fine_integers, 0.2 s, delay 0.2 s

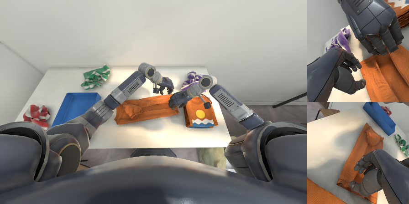R 372 -150 70, 0 0 -100, -17 99 0, 27, tips 15 26 124, 21 68 125, 4 68 125, -12 69 121, -27 71 109. L 475 -84 82, 0 0 -100, -18 98 0, 28, tips 15 -25 124, 21 -68 125, 4 -68 125, -13 -69 122, -28 -70 109. Base. Head 0 62. Camera 98 -1 660, 47 0 -88, 0 -100 0
37241,-15002,7007,2624,-31281,-13,2741,1514,2566,12398,2100,6789,12522,403,6825,12502,-1220,6852,12129,-2714,7051,10930,47549,-8357,8152,-2762,31282,37,2821,1475,-2526,12435,2086,-6843,12525,407,-6849,12548,-1272,-6866,12182,-2767,-7033,10891,0,0,0,-9,10808

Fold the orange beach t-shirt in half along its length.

37250,-14937,5933,2624,-31281,-22,2751,1529,2560,12395,2097,6795,12520,401,6837,12502,-1221,6869,12133,-2702,7046,10931,47740,-10885,6885,-2787,31275,39,2829,1493,-2479,12436,2084,-6781,12525,410,-6884,12544,-1270,-6872,12179,-2762,-7051,10892,2,-9,1,-12,10806
